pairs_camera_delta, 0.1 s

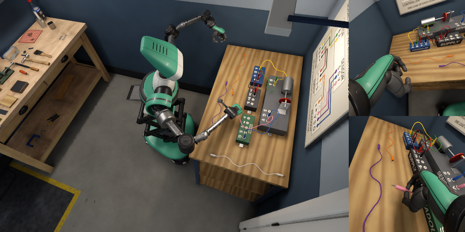R 395 -28 1460, -6 33 94, 77 -59 25, 0, tips 18 37 106, 19 54 108, 7 45 64, -10 43 57, -22 42 52. L 336 -548 1566, 7 76 65, -100 0 9, 9, tips 17 -30 107, 18 -64 108, 6 -43 75, -10 -40 66, -22 -39 60. Base. Camera 1347, -11 -49 -86

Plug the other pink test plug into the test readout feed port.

R: position x=+5 y=+9 z=-13 rotation rx=-7.4 ry=+5.6 rz=-2.2 thumb thumb_x=+1 thumb_y=+4 thumb_z=-2 index index_x=+1 index_y=-4 index_z=-2 middle middle_x=+0 middle_y=+0 middle_z=-1 ring ring_x=+0 ring_y=+1 ring_z=-1 little little_x=+0 little_y=+0 little_z=+0 | L: position x=+0 y=+0 z=+0 grip=-1 thumb thumb_x=+0 thumb_y=+0 thumb_z=+0 index index_x=+0 index_y=+0 index_z=+0 middle middle_x=+0 middle_y=+0 middle_z=+0 ring ring_x=+0 ring_y=+0 ring_z=-1 little little_x=+1 little_y=+0 little_z=+0 | base forward=+0 left=+0 turn_left=+0.0
